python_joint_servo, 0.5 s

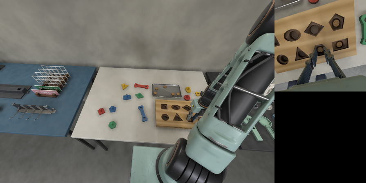R joints 30 36 -3 128 4 15 -36, 338 -199 56, 0 -1 -100, 1 -100 1, 27. Torso joints 361. Base. Camera -5 140 750, 61 4 -79, 7 -100 0
arm.servo_j([0.526, 0.635, -0.044, 2.243, 0.064, 0.261, -0.629])
arm.gripper.move(0.027)
torso.move(0.361)
base.move(0.000, 0.000, 0.000)

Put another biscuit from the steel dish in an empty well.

arm.servo_j([0.491, 0.602, -0.053, 2.228, 0.067, 0.309, -0.605])
arm.gripper.move(0.033)
